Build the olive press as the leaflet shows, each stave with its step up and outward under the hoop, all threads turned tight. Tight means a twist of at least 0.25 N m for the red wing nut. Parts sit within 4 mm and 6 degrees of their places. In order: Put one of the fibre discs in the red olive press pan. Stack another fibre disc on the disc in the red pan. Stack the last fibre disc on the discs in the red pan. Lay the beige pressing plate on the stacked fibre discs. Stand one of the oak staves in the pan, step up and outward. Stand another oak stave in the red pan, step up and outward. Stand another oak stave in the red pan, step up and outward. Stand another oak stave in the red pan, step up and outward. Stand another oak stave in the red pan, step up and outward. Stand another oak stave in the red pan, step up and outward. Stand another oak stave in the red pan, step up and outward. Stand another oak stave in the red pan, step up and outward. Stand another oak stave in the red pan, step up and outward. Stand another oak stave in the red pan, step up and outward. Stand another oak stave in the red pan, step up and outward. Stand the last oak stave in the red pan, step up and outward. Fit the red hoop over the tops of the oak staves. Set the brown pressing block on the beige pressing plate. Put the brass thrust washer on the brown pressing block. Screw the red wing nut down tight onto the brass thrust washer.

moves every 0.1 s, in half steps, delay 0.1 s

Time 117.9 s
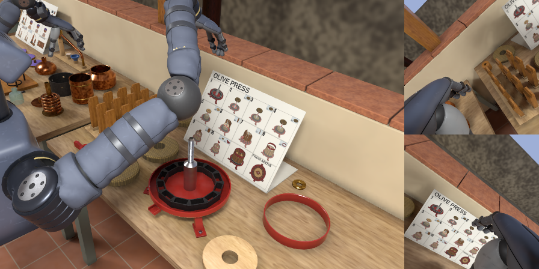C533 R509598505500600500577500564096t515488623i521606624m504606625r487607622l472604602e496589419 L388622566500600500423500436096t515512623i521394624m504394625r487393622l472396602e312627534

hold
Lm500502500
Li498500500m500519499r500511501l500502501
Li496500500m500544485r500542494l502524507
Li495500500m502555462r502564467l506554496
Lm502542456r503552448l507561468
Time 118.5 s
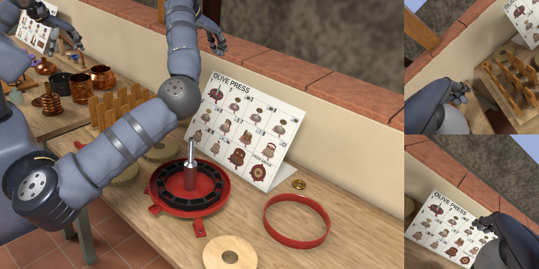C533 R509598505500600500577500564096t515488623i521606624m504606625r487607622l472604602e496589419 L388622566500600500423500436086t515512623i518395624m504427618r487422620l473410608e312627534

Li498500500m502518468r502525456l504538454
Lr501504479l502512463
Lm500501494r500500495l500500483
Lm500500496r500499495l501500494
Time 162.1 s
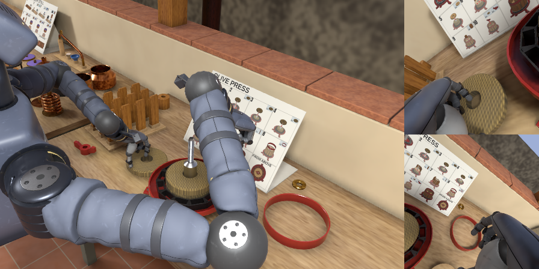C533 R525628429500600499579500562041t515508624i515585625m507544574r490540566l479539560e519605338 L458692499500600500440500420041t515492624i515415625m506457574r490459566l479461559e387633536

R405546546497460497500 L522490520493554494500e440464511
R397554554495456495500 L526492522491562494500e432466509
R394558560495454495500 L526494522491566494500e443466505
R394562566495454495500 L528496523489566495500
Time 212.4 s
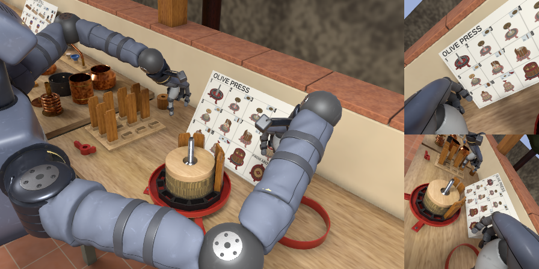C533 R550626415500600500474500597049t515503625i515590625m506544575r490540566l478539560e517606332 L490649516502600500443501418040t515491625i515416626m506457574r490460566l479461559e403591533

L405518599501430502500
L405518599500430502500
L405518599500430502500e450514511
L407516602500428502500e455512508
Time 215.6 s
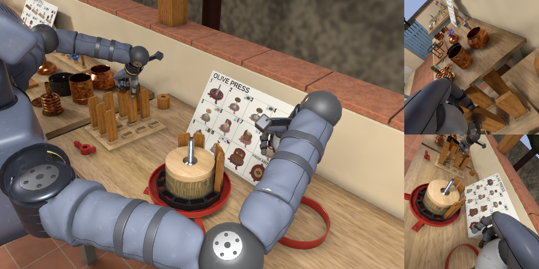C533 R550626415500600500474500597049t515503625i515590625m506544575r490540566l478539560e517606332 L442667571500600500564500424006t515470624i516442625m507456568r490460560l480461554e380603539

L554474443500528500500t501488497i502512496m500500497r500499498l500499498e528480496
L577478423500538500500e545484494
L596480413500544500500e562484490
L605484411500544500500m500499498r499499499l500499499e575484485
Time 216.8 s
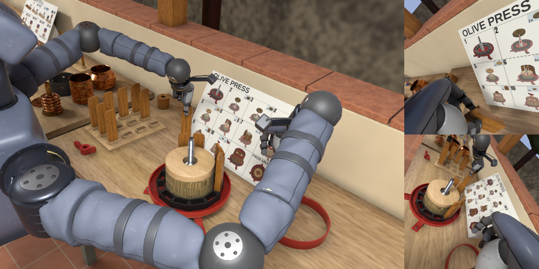C533 R550626415500600500474500597049t515503625i515590625m506544575r490540566l478539560e517606332 L502656520500600501482501402006t515470624i516442625m507455563r490457556l478458551e421595525

L586474397500548500500e556492451
L569472387500552500500e545488455
L552472383500554498500e536486461
L526482389500550498500e522490474
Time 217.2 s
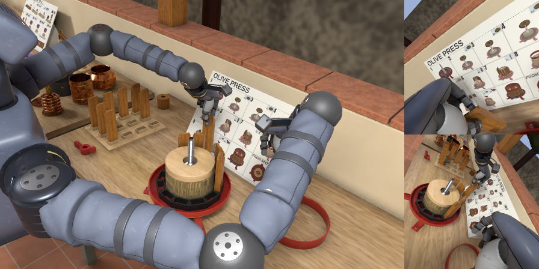C533 R550627415500600500474500597049t515503625i515590625m506544575r490540566l478539560e517606332 L519651497500600502448501415006t515470624i516442625m507455563r490457555l478458551e434593515

L504494404500540498500e511496486
L492512437498524500500e505504495
L489520469498510500500e502508500
L492516490e500506502
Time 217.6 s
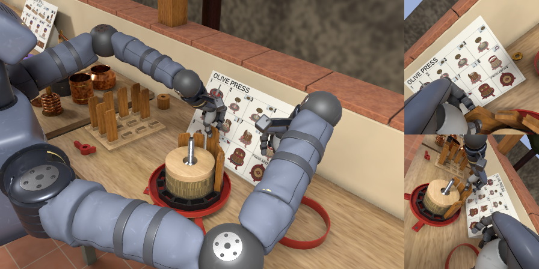C533 R550626414500600500474500597049t515503625i515590625m506544575r490540566l478539560e517606332 L520651480501600502429502430006t515470624i516442625m507455563r490457555l478458551e437592510

hold
L500500502
hold
hold
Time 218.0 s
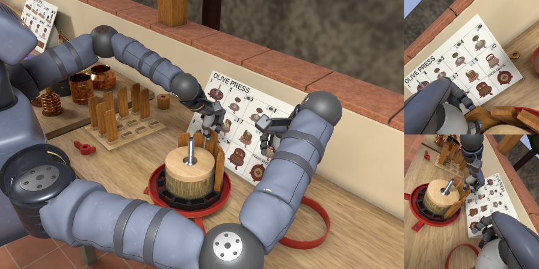C533 R550626415500600500474500597049t515503625i515590625m506544575r490540566l478539560e517606332 L520652479501600501428502430006t515470624i516442625m507455563r490457555l478458551e437593511

L500502502500498498500
L501506502503498497500
L501516502
L500522500
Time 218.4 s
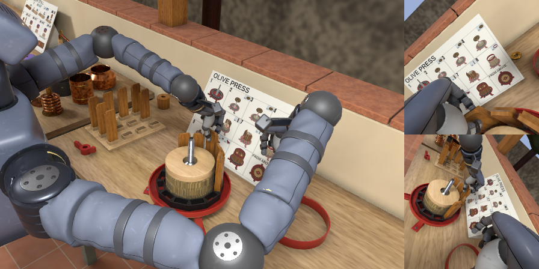C533 R550626415500600500474500597049t515503625i515590625m506544575r490540566l478539560e517606332 L520653479503600502429503430006t515470624i516442625m507455563r490457555l478458551e437593511

L498516500
hold
hold
hold
hold
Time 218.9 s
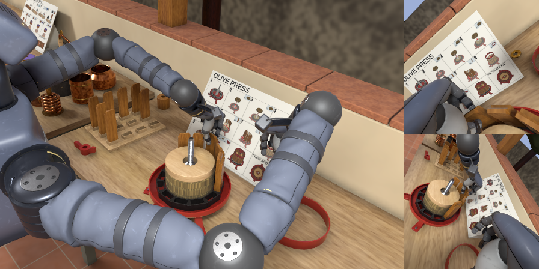C533 R550626415500600500474500597049t515503625i515590625m506544575r490540566l478539560e517606332 L520656479502600503429504430006t515470624i516442625m507455563r490457555l478458551e438595511

L500518500t501491498i502509497
L500530500t500497499i500503499
L500510500t500501500i500499500
L500476500t500502500i499498500
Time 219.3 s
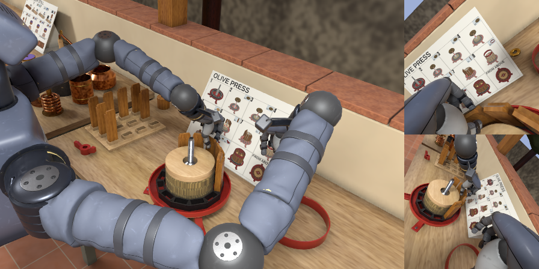C533 R550626415500600500474500597049t515503625i515590625m506544575r490540566l478539560e517606332 L520660479502600503429503430007t515471624i516442625m507455563r490457555l478458551e438597511

L498448501t500503500i500497500e492468500
L488438506500504500500t500504500i499496500e482462508
L464448521500516500500t500512500i499485500m500502503r500502504l500501504e455470537
L438466539500532500500t500519500i499478500m500501507l500501503e421484568
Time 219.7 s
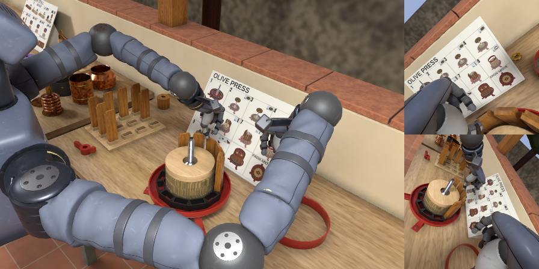C533 R550626414500600500474500597049t515503625i515590625m506544575r490540566l478539560e517606332 L518649480503600503427504432013t515475624i515438626m507455563r490457556l478458551e436592511

L410480559498546501500t500515500i500481500m500500506r500502507l501502506e383496590
L389490573498556501500t500508500m500500506l500500503e351508595
L380498577500560502500m499500505r500500502l500500503e332524586
L380502575500560502500r500500502l500500502e327530565
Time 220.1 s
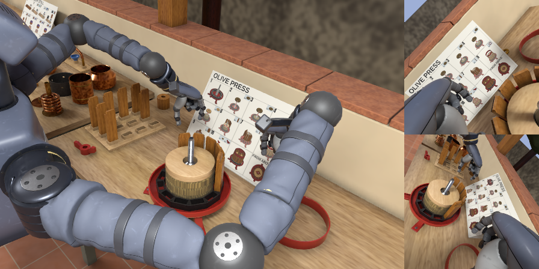C533 R550626415500600500474500597049t515503625i515590625m506544575r490540566l478539560e517606332 L498646493503600501408503461039t515491624i515417626m507457571r490459563l478460556e413590529

L380508573499562504500r500500502e328536542
L382508575499562504500m500500501e333542523
L384510576500560502500r500500502l500500501e349542504
L384510574500558502500
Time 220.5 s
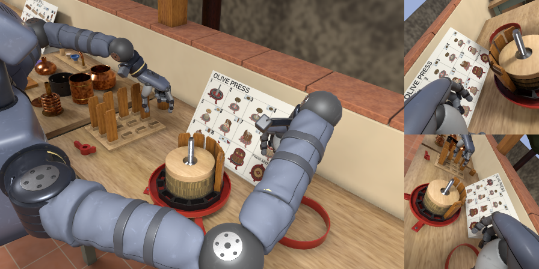C533 R550626415500600500474500597049t515503625i515590625m506544575r490540566l478539560e517606332 L473647509502600500400502505040t515491624i515416626m506457574r490459564l478460558e376598539

L384514574499560504500r500501501
L382516575499562504500l501501501
L382520575499562504500
L384524574500560502500
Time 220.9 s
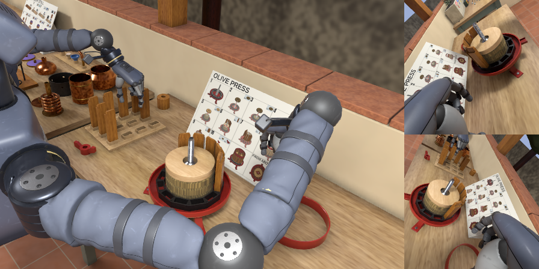C533 R550626415500600500474500597049t515503625i515590625m506544575r490540566l478539560e517606332 L448650525501600500412501547039t515491624i515416626m506457574r490460566l479461559e351606535

L401534563500552502500
L422542552501542504500
L452544530501526504500
L481538512
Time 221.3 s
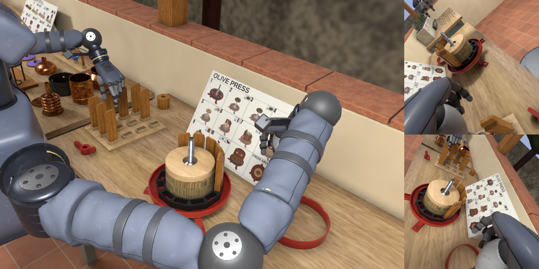C533 R550626415500600500474500597049t515503625i515590625m506544575r490540566l478539560e517606332 L429657537501600501433500574039t515491624i515416626m506457574r490460566l479461560e341610531

L495524503500502502500
hold
hold
hold
L504510499t500492500i500507500
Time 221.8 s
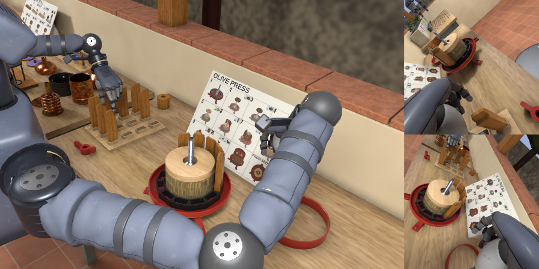C533 R550626415500600500474500597049t515503625i515590625m506544575r490540566l478539560e517606332 L427662538500600500434500576039t515491624i515416626m506457574r490460566l479461560e341611531

L505522497t500488500i500511500
L505536497t500488500i500511500
L502542499t500490500i500513500
L500538500t500491500i500513500
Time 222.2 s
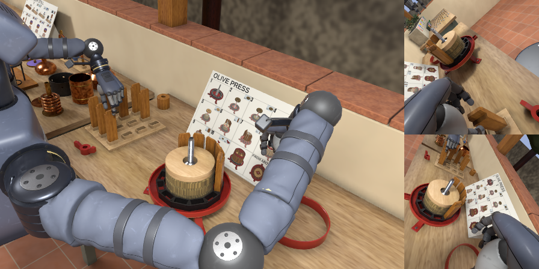C533 R550626415500600500474500597049t515503625i515590625m506544575r490540566l478539560e517606332 L428667537500600500435500576023t515480624i515427626m506457574r490460566l479461560e341611532

L500530500t500491500i501513500
L500516500t500490500i500507499
Lt500499500i500504499
Lt500496499i501507498m500500499r500500499l500500499
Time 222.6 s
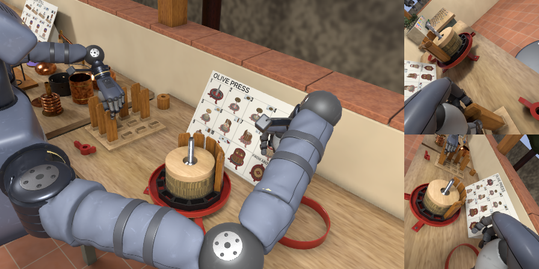C533 R550626415500600500474500597049t515503625i515590625m506544575r490540566l478539560e517606332 L428672537500600500434500576007t515471625i516440626m506457573r490460566l479461560e342612532

L500500500t501492497i502512496m500500497r500500497l500500497
L500486500t501489496i502513496m500500497l501500497
L500470498t501487496i502512496m500500497r500500497
L506464491500498500500m500500497r500500497l501499497
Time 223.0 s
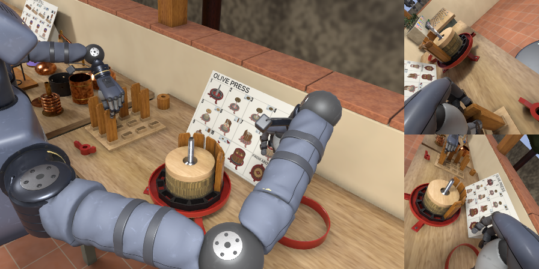C533 R550626415500600500474500597049t515503625i515590625m506544575r490540566l478539560e517606332 L428670537500600500434500576006t515471624i516443625m506456570r490460563l479461557e342612532

L515466479500496500500m500500497
L537470455500490500500m500500497r500500497
Re500500502 L557472429500482500500m500500497r500500497l500500498e519488508
L573474406500476500500e532482512
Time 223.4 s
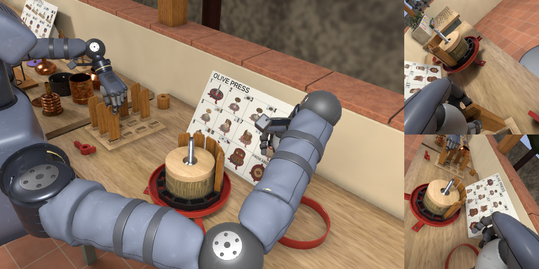C533 R550626415500600500474500597049t515503625i515590625m506544575r490540566l478539560e517606332 L434664530500600500430500572006t515470624i516443625m506456567r491460560l479460554e343611532

L584474394500474498500m500500497r500499498l500500498
L587476389499472498500
L587476389499472498500
L585474390499472498500t502488497m500499498r499499499l500499499
